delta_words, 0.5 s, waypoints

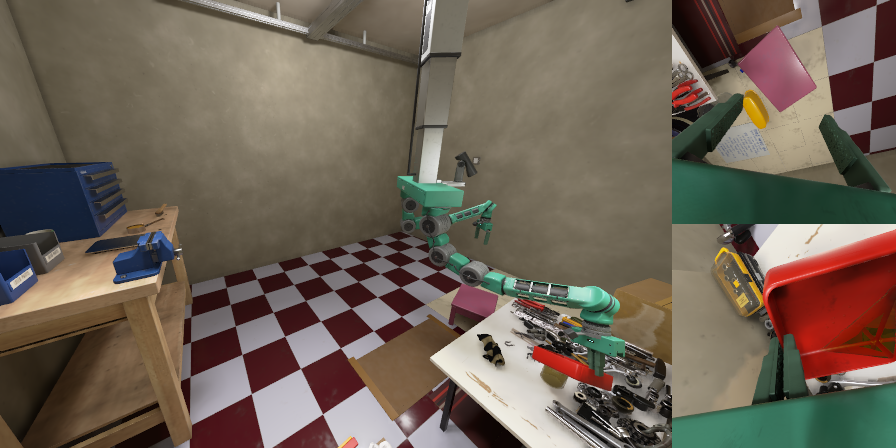R 854 710 537, -9 92 -39, -18 37 91, 4. L 1049 626 1501, 0 100 0, 3 0 100, 104. Base. Camera 928, 0 32 95, 100 0 0

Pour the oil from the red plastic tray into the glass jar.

R right 4 up 9 away 4 tipnear 3 tipleft 3 close 4 L right 0 B500500500
